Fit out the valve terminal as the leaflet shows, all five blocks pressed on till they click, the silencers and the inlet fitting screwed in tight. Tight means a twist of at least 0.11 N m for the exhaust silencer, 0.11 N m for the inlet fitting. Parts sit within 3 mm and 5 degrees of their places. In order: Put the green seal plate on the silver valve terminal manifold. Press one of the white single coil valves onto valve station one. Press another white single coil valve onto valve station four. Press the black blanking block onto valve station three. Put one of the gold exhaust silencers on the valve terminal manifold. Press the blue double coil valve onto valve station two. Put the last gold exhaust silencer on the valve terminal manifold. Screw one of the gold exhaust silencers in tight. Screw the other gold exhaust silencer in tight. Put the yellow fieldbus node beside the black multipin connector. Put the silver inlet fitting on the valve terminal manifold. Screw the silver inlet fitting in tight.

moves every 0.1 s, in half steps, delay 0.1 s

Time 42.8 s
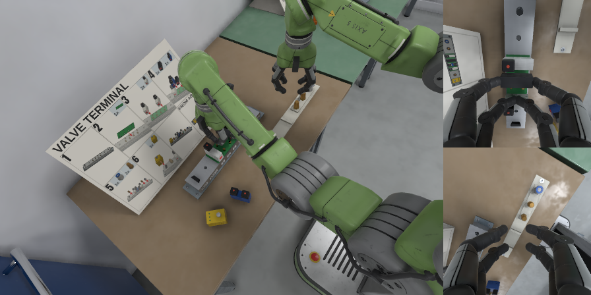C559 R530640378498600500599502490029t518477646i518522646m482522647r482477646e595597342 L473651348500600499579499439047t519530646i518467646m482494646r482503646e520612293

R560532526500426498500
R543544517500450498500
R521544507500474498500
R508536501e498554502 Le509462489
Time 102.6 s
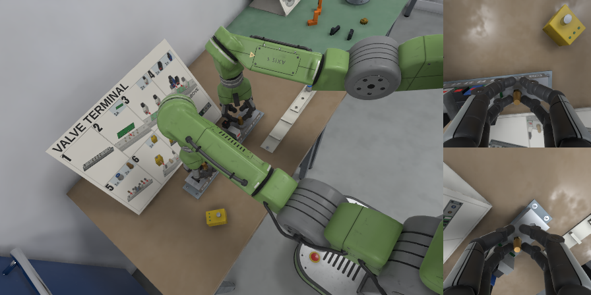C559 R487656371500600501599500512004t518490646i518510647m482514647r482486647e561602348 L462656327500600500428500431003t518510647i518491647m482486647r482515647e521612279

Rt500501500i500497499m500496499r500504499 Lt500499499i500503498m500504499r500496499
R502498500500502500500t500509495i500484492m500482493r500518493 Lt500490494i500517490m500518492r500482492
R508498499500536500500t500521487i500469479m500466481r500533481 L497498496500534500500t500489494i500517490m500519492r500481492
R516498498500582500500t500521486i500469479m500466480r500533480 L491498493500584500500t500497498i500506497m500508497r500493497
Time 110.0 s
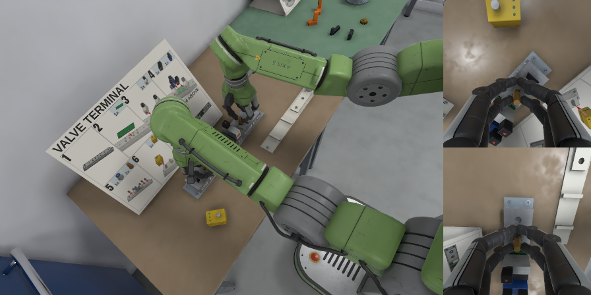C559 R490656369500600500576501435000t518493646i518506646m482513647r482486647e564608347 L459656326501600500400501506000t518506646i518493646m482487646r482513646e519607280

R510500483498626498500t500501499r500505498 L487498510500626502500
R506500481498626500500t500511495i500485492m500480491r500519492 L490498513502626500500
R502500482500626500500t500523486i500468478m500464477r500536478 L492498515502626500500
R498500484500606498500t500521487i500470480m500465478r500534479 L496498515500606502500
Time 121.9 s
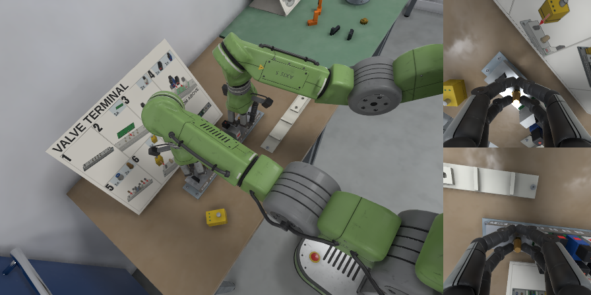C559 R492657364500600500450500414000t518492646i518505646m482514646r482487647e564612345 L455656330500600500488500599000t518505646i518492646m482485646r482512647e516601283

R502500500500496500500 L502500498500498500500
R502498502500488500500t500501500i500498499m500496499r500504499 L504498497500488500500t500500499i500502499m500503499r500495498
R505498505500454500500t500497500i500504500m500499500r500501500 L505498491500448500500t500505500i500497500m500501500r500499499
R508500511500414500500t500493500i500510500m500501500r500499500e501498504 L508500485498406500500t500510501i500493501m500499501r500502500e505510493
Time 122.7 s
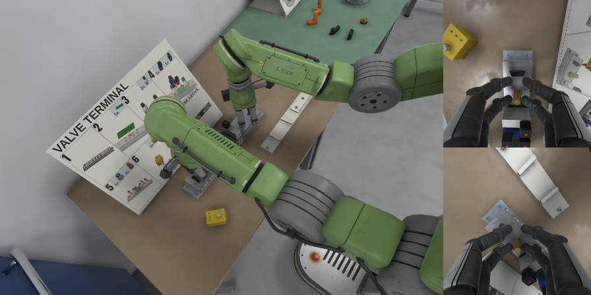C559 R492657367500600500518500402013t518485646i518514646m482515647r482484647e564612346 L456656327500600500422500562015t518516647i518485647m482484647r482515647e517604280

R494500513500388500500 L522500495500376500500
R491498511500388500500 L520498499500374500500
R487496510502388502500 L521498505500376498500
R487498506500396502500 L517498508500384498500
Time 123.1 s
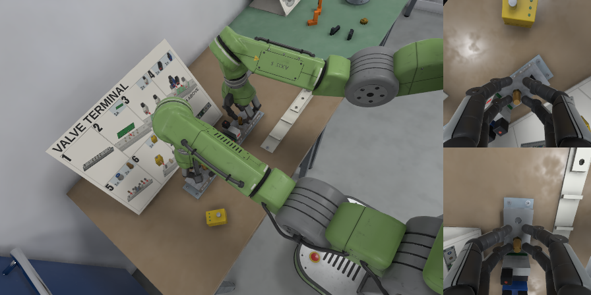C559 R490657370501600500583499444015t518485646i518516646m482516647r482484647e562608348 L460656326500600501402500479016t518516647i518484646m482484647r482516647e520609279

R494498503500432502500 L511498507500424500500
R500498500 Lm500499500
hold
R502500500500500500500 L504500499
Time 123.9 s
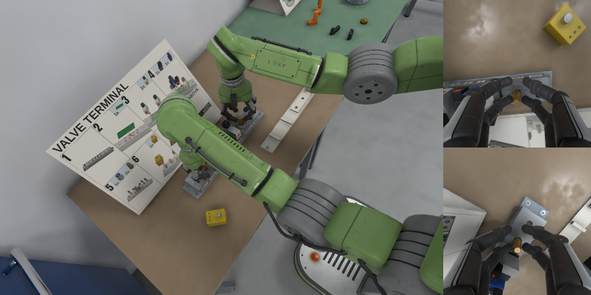C559 R488657371500600500600500491015t518485646i518516646m482516647r482484647e561606348 L462656327500600501428500431015t518516647i518484646m482486647r482516647e521612279

Ri500496500m500495500 Lm500500499r500495500
Rt500504500i500495500m500500499r500501499 Lt500494500i500505500m500499500r500499500
Rt500504500i500495500m500500499 Lt500494499i500505500
Rt500504500i500495500 Lt500494499i500505500
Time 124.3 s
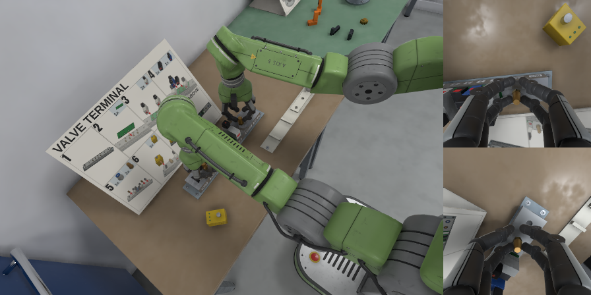C559 R488657371500600500600500491005t518490646i518511646m482515647r482486647e561606348 L462656327500600501428500431003t518509647i518490647m482485646r482514647e521612279

Rt500504500i500495500 Lt500496500i500505500
Rt500504500i500495500 Lt500497498i500506497m500506498r500492497
Rt500507497i500489495m500487495r500513495 Lt500494496i500511494m500511496r500487494
Rt500518489i500473483m500471485r500530484 Lt500498498i500504497m500504498r500493497
R504498499500508500500t500513492i500480488m500478490r500522489 L502498500498508500500m500503499r500494498
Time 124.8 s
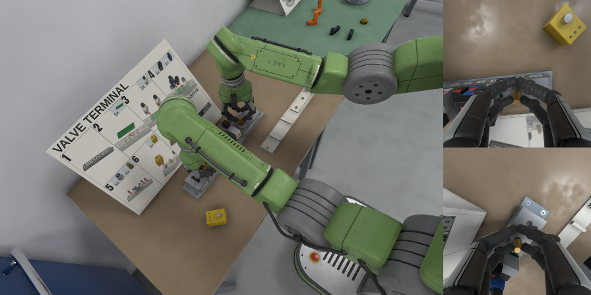C559 R488657371500600500600500491000t518494646i518506646m482513646r482487646e561606348 L462657327500600501428501431000t518505646i518494646m482487646r482513646e521612279

R510496497500550500500t500505497i500491495m500489496r500512495 L496498497498548500500
R517496494500596500500t500499500i500499499m500497499r500504499 L491498493500594500500
R519498489500620500500t500499500i500500499 L487498494500620500500m500504499
R517498488500624500500m500496498r500505498 L483498496500626500500
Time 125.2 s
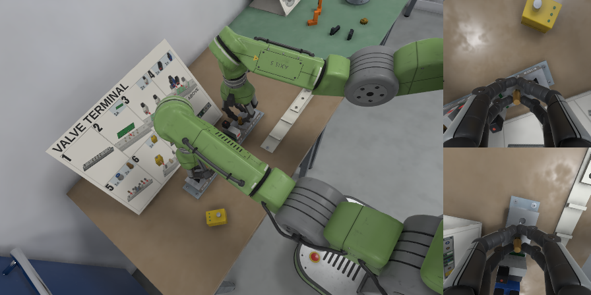C559 R490657370500600500586500449000t518493646i518506646m482514646r482487647e562608348 L460657326500600500405500467000t518506646i518493646m482486646r482513647e520610279

R514498484500626500500 L484498500500626500500
R512500482500626500500t500506497i500490495m500488495r500514494 L484498504500626502500
R508500481500626500500t500519488i500472482m500470483r500532482 L487498510500626502500
R504498481498618500500t500523485i500467477m500464478r500537476 L489498511500626500500
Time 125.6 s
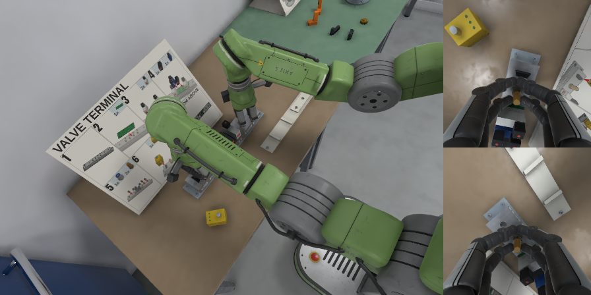C559 R492657367500600501515501401000t518493645i518505645m482513646r482487646e564611346 L457657326500600500415500553000t518506646i518493646m482486646r482513647e518606280

R502498488498576500500t500516491i500477486m500473486r500529484 L492498515500626500500
R503498496498532500500t500508496i500487493m500482492r500519491 L496498515502618500500
Rt500501499i500497498m500492497r500510496 L499498510502576502500
R504498499500500500500t500497501i500502501m500497500r500504499
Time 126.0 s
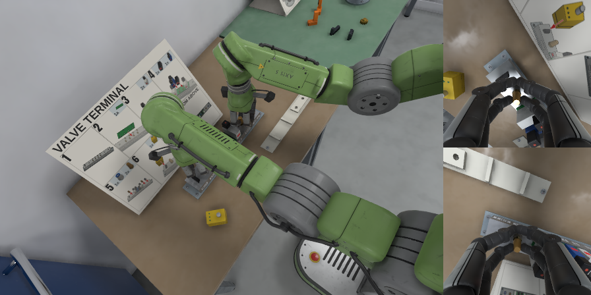C559 R492657365500600500469500405000t518494645i518505644m482512646r482488646e564613345 L455657329501600500483501598000t518506646i518493646m482486646r482513647e516601282

Rt500497500m500497499
Rr500505498 L502498498500500500500i500503499
Rt500506497i500492496m500488495r500514494
Rt500520489i500474483m500470483r500532482
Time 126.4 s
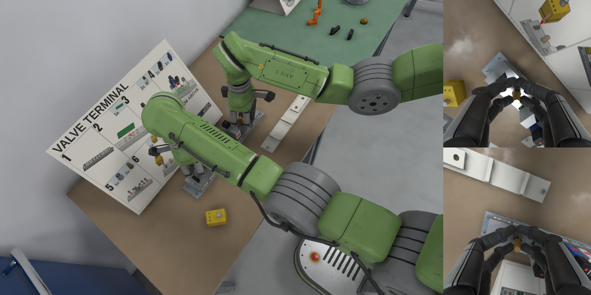C559 R492657365500600500470500405000t518491645i518506645m482513646r482487647e564613345 L454657330500600500488500599000t518506646i518493646m482486646r482513647e516601282

Rt500529480i500462468m500456468r500545467
Rt500522487i500470478m500463477r500537476
Rt500514491i500478486m500472484r500529483
Rt500507496i500487493m500480491r500520490 Li500504499
Rt500500499i500497498m500490496r500511495
Rt500496501i500505502m500497499r500504499
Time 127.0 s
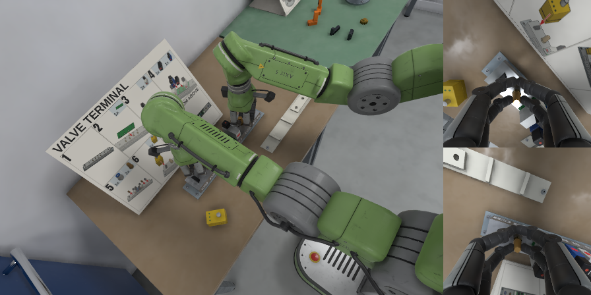C559 R492657365500600500470500405000t518493643i518504643m482512646r482488646e564613345 L454657330500600500488500599000t518506646i518493646m482486646r482513647e516601282

Rt500496501 Li500504498
hold
Rt500513494i500482490m500477489r500525488
Rt500526484i500465474m500461474r500540473 Li500503499
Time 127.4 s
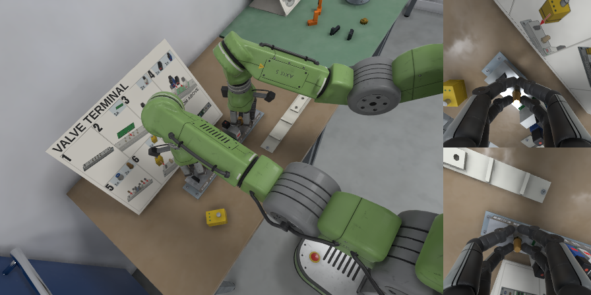C559 R492657365500600500470500405002t518490644i518508645m482513646r482487647e564613345 L454657330500600500488500599000t518506646i518493646m482486646r482513647e516601282

Rt500529480i500462468m500455466r500546464
Rt500521486i500470478m500462475r500539473
Rt500514492i500478486m500470483r500531482 Lt500498499
Rt500508496i500487493m500478490r500523489
Rt500501499i500496498m500487495r500514494 Li500503498
Rt500494502i500506503m500497499r500504499
Ri500506503 Li500504499
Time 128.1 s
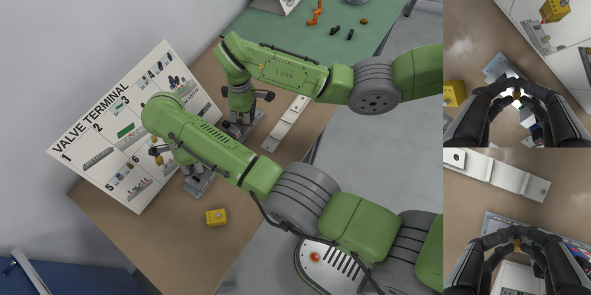C559 R492657365500600500470500405000t518493643i518504643m482513646r482488646e564613345 L454657330500600500488500599000t518506646i518493646m482486646r482513647e516601282

Li500504499
Rt500513494i500482490m500476489r500524488
Rt500527484i500465474m500461474r500540473
Rt500530480i500461467m500455466r500546464
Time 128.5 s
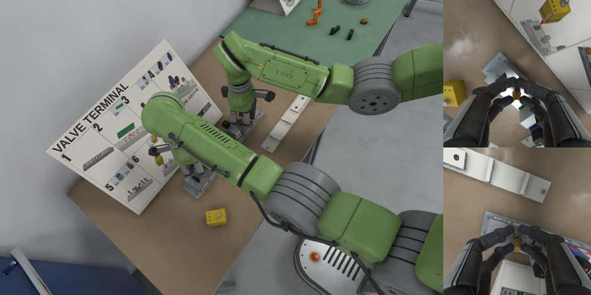C559 R492657365500600500470500405000t518491643i518506644m482513646r482488646e564613345 L454657330500600500488500599000t518506646i518493646m482486646r482513647e516601282

Rt500521487i500471479m500462475r500539474
Rt500514492i500479487m500470483r500531482
Rt500508495i500486492m500477489r500524488
R502498500500498500500t500505497i500490495m500480491r500521490 Lt500499500i500502499m500503499r500495498
R502498500500496500500t500496500i500502500m500490496r500511495 L502498498500496500500t500504500i500498499m500501499r500498499
R503498504500470500500t500487503i500515505m500499500r500500499 L503498494500470500500t500508500i500493500m500499500r500501499
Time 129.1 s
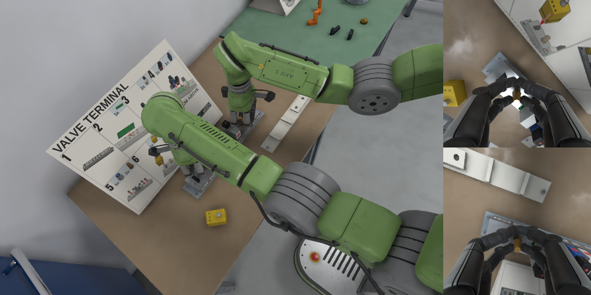C559 R492657365500600500470500405000t518493642i518504642m482512646r482488646e564613345 L454657330500600500488500599000t518506646i518493646m482486646r482513647e516601282

R503500510500428500500t500485503i500519505m500503501r500497500 L507500489500428500500t500509501i500492501r500502500
R502500516500398500500t500490503i500514504m500503501r500497500e499496504 L508500485500400500500t500506501m500499501r500502500e507512493
R500498516500390500500t500498501i500505501m500503500 L512498486500390500500m500499500
R496498515500388500500t500502501m500502500 L515498488498388500500
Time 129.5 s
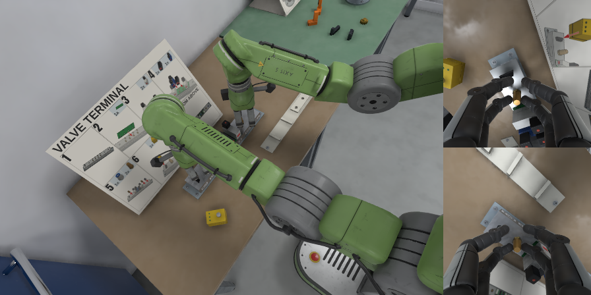C559 R492657366500600500503500400022t518480645i518518647m482514646r482485646e564612346 L455657328500600500457500590012t518514646i518487646m482485646r482515647e516603281

R494498513500388500500i500498500m500501500 L517498492498388500500
R492498513500388502500t500502500m500499500 L519500493500388500500
R489498511500388502500t500502500i500498500m500499500r500501500 L520498495500388500500
R489498506500388502500t500502500i500498500 L520498499500388500500
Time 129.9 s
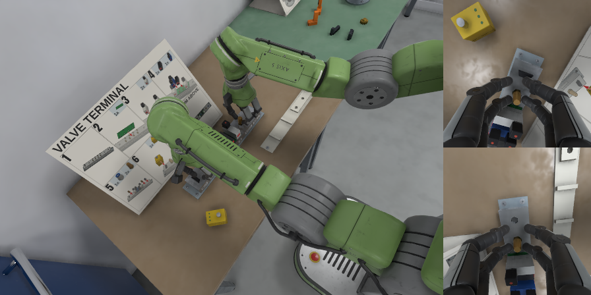C559 R490657370500600500579500439022t518481646i518519647m482516647r482484646e562609347 L458657326500600500403500523015t518515647i518485647m482484646r482516647e519607279

R486496502500390502500 L519498504500388500500
R490498501502416502500t500501500 L515500504500416500500
R496498501502458500500i500499499 L508500503500458498500
R502500500500488500500t500501500
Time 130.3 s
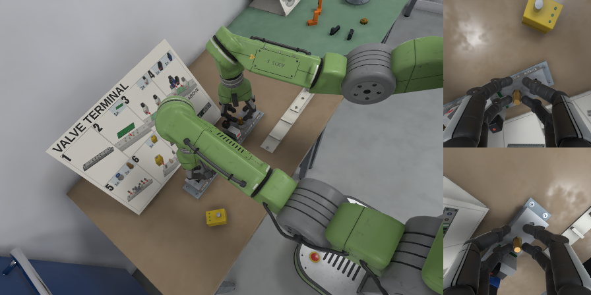C559 R487657371500600500600500502019t518483646i518517647m482516647r482485646e560606348 L461657326500600500410500456015t518515647i518485647m482484646r482516647e521611279

Ri500498499 L502498500m500499501
Rt500499500i500500501 Lt500499500i500501500r500499500
Rt500504500i500496500m500495500r500504500 Lt500494500i500506500m500504501r500495500
Ri500496500 Lm500505500
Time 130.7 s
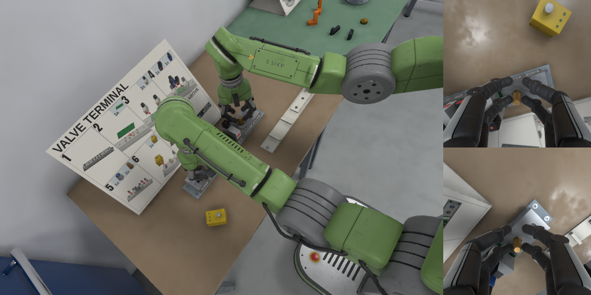C559 R487657371500600500599500512016t518484646i518516646m482516647r482485646e560606348 L461657326501600500415501448015t518515647i518485647m482485647r482516647e520611279

Ri500494500m500495500r500501500 Lt500494500i500506500m500506500r500499500
Rt500504501i500495500m500500499r500499500 Lt500494499i500506499m500500499
Rt500504500i500495500 Lt500495500i500506500m500500499
Rt500505500i500495500 Lt500492496i500513494m500516493r500483493
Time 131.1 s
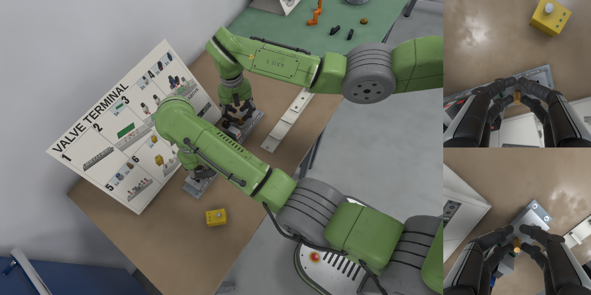C559 R487657371500600500599500512007t518488646i518511647m482514647r482485647e560606348 L462657326501600500415501448000t518508647i518492647m482487648r482515647e520611279

Rt500505500i500495500 Lt500481488i500528482m500533482r500467482
Rt500505500i500496500 Lt500488492i500519488m500524489r500477489
Rt500504498i500493497m500493498r500508497 L502498500t500496497i500508495m500513495r500488495
Rt500514491i500477486m500477489r500524488 Lt500501500i500500499m500506498r500494498
